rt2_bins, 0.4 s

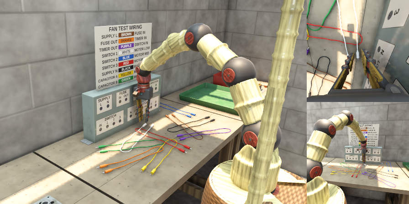R 703 -209 57, 1 -5 -100, 98 19 0, 26. Base. Camera -177 928 681, 55 -76 -35, -80 -60 4

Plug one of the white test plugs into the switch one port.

0 128 127 103 129 128 129 206 128 128 128
